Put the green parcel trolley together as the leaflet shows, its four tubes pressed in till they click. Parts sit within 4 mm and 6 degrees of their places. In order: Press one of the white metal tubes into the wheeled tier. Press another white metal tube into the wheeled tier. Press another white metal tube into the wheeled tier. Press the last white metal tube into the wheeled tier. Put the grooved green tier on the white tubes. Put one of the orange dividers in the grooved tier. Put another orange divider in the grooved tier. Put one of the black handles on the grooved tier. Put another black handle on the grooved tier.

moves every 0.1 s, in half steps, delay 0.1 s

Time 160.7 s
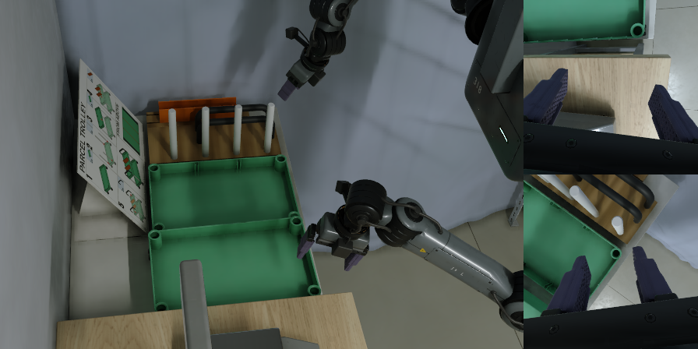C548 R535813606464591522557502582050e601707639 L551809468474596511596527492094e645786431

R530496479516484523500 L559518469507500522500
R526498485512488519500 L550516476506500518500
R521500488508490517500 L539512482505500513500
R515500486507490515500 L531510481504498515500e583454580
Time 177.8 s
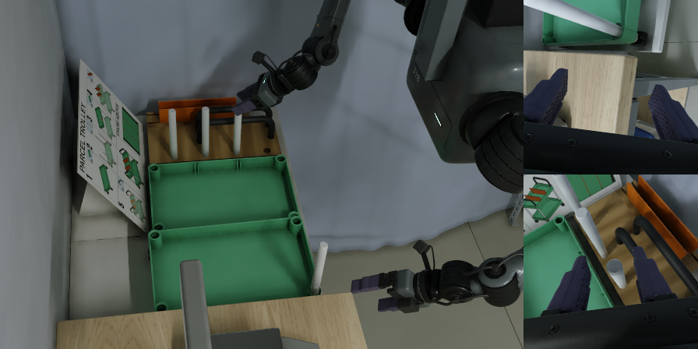C548 R501836613429569518524500597050e571734656 L575836465429566524569572504094e689756469

R484550502
R493536501
R497518500
R498506501
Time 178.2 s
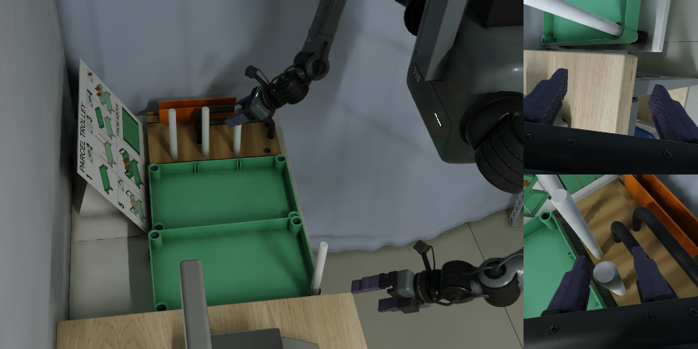C548 R497847615429568518525500597050e566741652 L575836465429566524569572504094e689756469

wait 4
R500500500500500500460
R500500500500500500460
R500500500500500500460
hold
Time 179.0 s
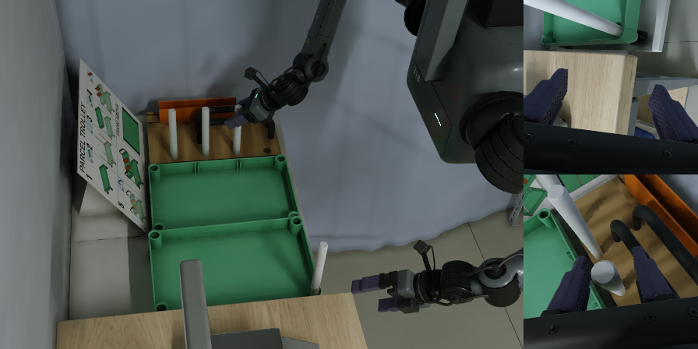C548 R497848615430569518525500597050e566742652 L575836465429566524569572504094e689756469

hold
R500500500500500500465
hold
hold
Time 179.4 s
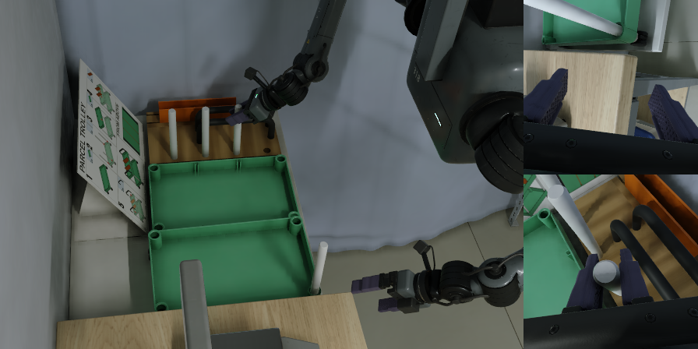C548 R497848615430569518525500597023e566742652 L575836465429566524569572504094e689756469

R500486500
R500464500
R500438500500498500500
R500416497500492500500
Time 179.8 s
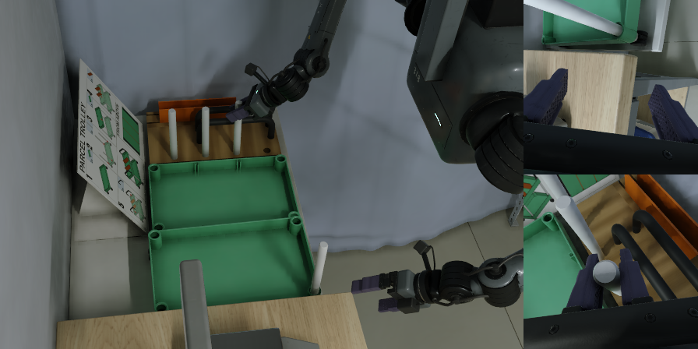C548 R497843615430569518525500597023e567739653 L575836465429566524569572504094e689756469

R506408485500486500500
R516414462500480500500
R529432437500476500500
R537452418500474500500
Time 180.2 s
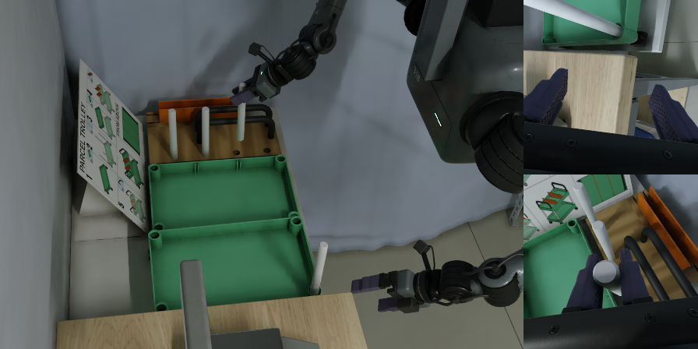C548 R499826611428569511516500599023e573726659 L575836465429566524569572504094e689756469

R541472410500472500500
R545486404498472501500
R546492403498470501500
R548496402500470500500
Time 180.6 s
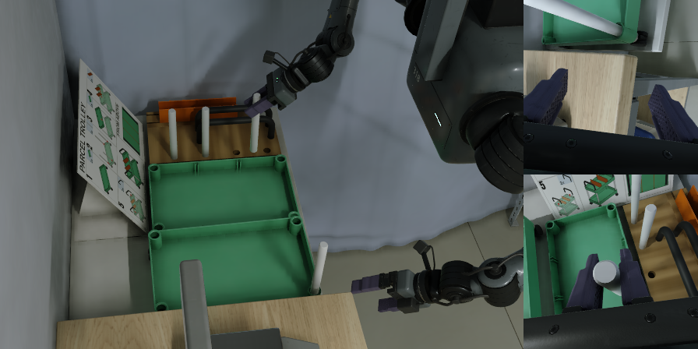C548 R509818589428569494492500600023e574727659 L575836465429566524569572504094e689756469

R545496402500470500500
R546496403500470500500e478548479
R549496403500470500500
R548496402500470500500
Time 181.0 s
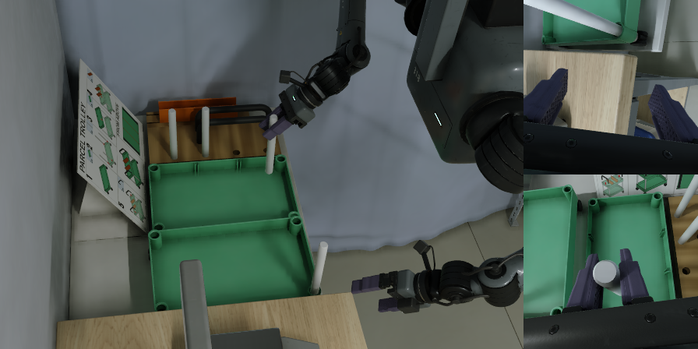C548 R520817567431569478469500595023e570737655 L575836465429566524569572504094e689756469

R549498403500472500500
R549496403498474501500
R546498406498478501500
R544500410500480500500e481574446
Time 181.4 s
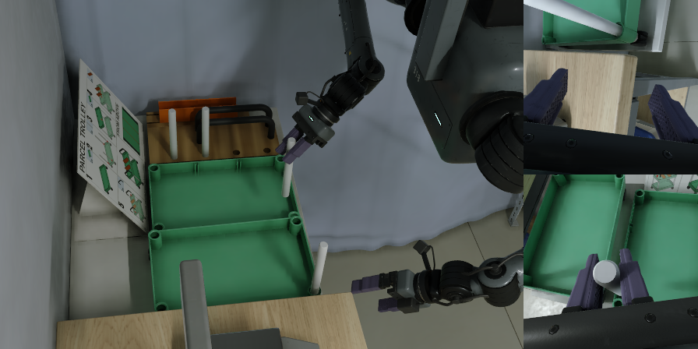C548 R531816546437568464451500587023e567751648 L575836465429566524569572504094e689756469

R536510429500484500500
R521524458
R512526483
R503514495
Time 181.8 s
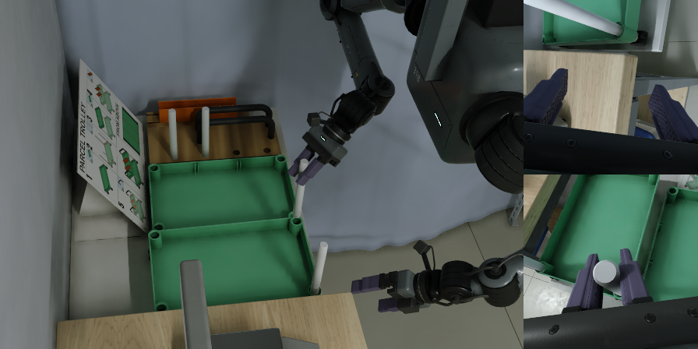C548 R537819534440568458443500582023e565764638 L575836465429566524569572504094e689756469

hold
hold
hold
R500506500
R500512500
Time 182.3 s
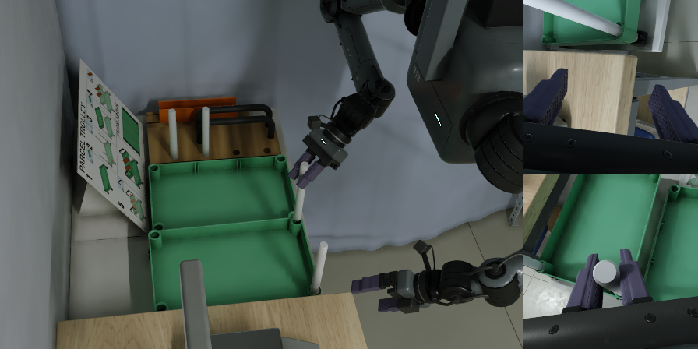C548 R537821533440568458443500582023e565766637 L575836465429566524569572504094e689756469

R500518500
R502520499
R500520500
R500520500
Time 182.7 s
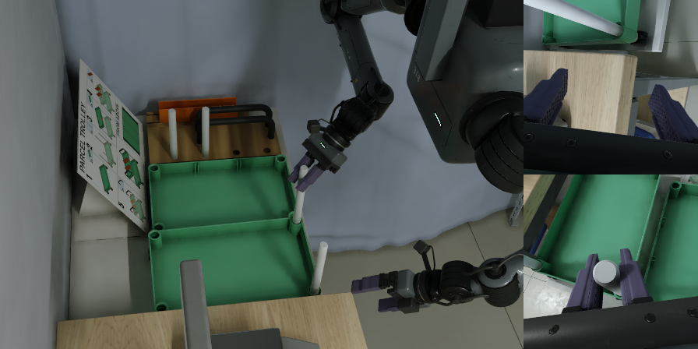C548 R537824533440568459443500582023e565766636 L575836465429566524569572504094e689756469

R501522502
R501520502
R503516500
R505522503
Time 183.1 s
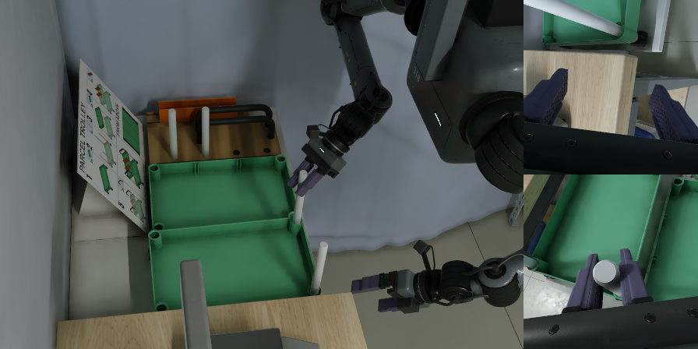C548 R537828533440568458443500582023e565767636 L575836465429566524569572504094e689756469

R504524505503500498500
R504524505
hold
hold
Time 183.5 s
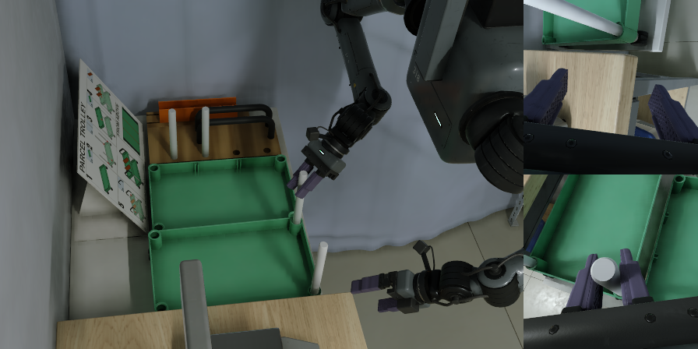C548 R537830533440568458443500582024e565767636 L575836465429566524569572504094e689756469

hold
R502506503502500499527
R501502502500500500500
R500500500
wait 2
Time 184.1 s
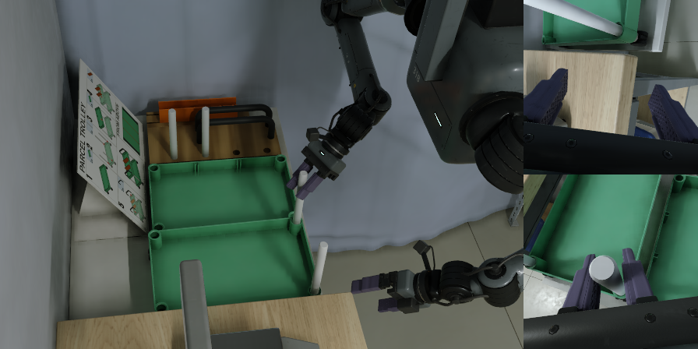C548 R538830533440568458443500582036e565767636 L575836465429566524569572504094e689756469

hold
hold
hold
R505476503
R509448508
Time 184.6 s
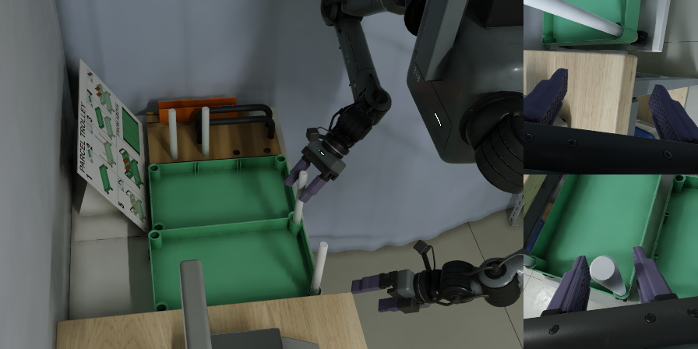C548 R537830533440568458443500582050e565767636 L575836465429566524569572504094e689756469

R511426514500504500500
R504418522500508500500e511496507
R474440541500512500500e497468522
R438472561500518503500e485438542
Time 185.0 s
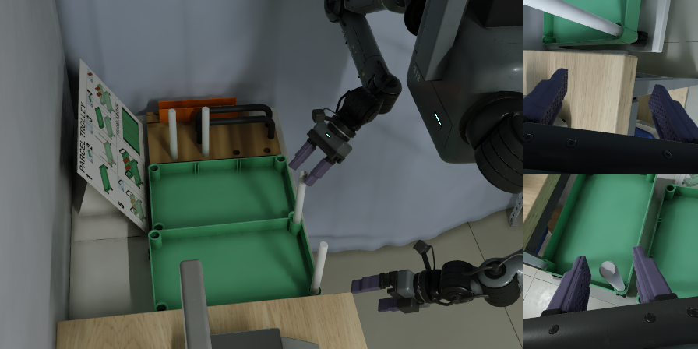C548 R539815536439568460445501584050e568765638 L575836465429566524569572504094e689756469

R419496571500522503500
R416510571498522501500
R417516570498524501500
R419516571501524502500
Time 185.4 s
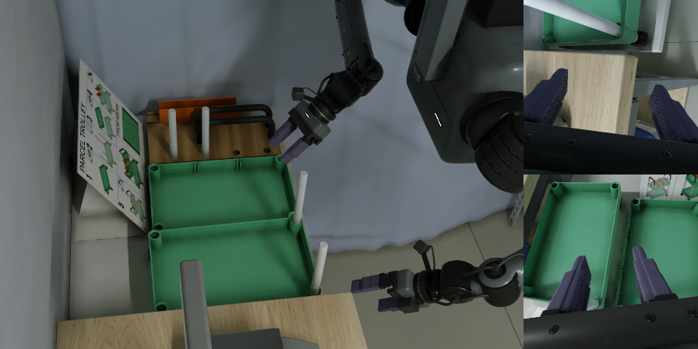C548 R524813550433567469458500591050e565750647 L575836465429566524569572504094e689756469

R423518573501524502500
R425518576498526501500
R429518581498526501500
R433518583498526501500
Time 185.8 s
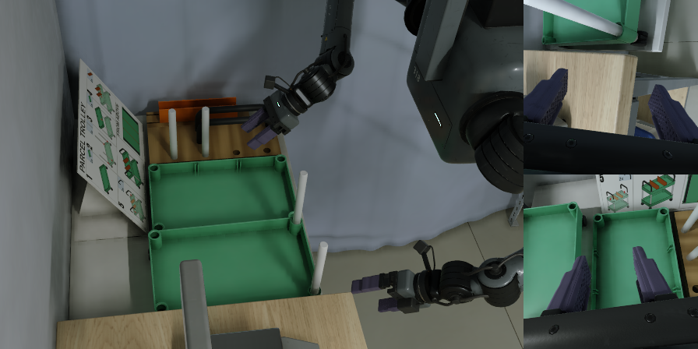C548 R506817566427566482477500597050e565741652 L575836465429566524569572504094e689756469

R438518586501526502500
R443520590501526502500
R450520595500526503500
R455522596498524501500
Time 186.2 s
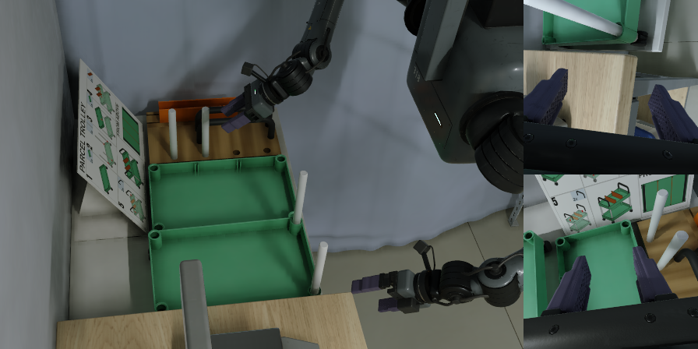C548 R492821585424565497496500600050e566736654 L575836465429566524569572504094e689756469

R457528594500522500500
R456536587501520502500
R462556562501516502500e482522486
R467574536500510500500e470540475
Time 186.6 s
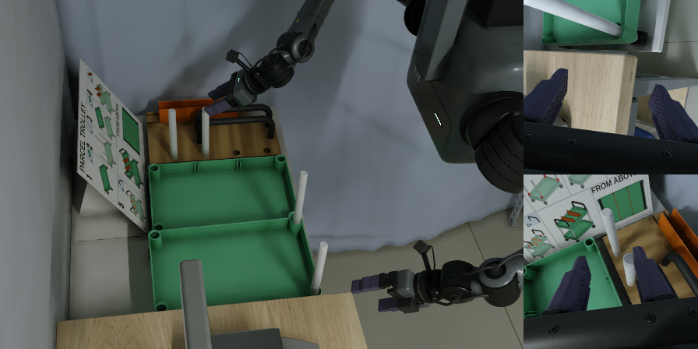C548 R482828606424564510513500599050e567735654 L575836465429566524569572504094e689756469

R474574515500506500500
R481566508
R487550503
R491536502
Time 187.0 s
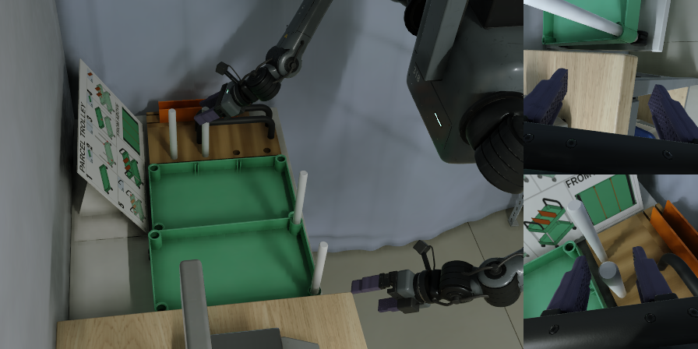C548 R476843611425564514519500598050e561744649 L575836465429566524569572504094e689756469

R496518501
hold
R500500500
hold
R500500500500500500460
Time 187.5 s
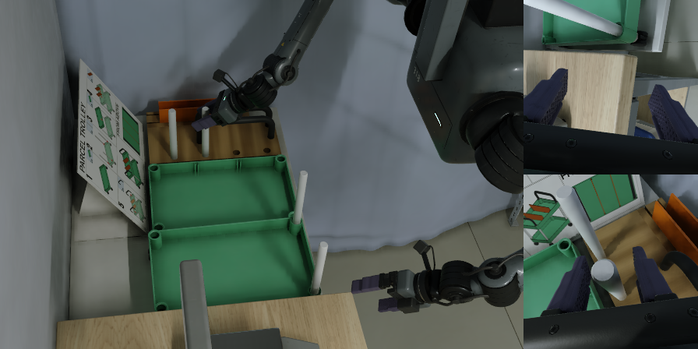C548 R474848611425564514519500598050e560747647 L575836465429566524569572504094e689756469

R500500500500500500460
R500500500500500500460
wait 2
R500500500500500500465
hold
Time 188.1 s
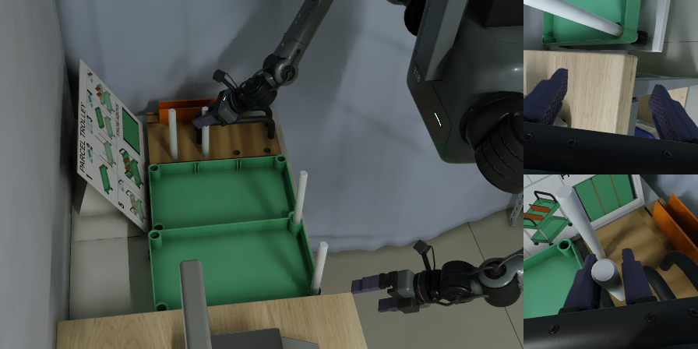C548 R474848611425564514519500598024e560747647 L575836465429566524569572504094e689756469

hold
R500494500
R500474500
R500446500
R499420498500496500500
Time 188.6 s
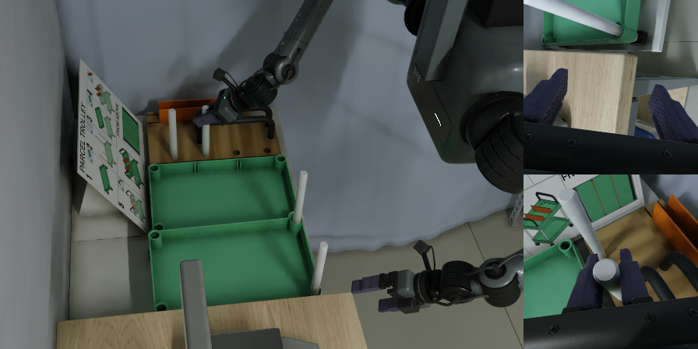C548 R475846611425564514519500598023e560746648 L575836465429566524569572504094e689756469

R497406490500492500500
R494408464500488500500
R491422433500486500500
R487446409500486500500
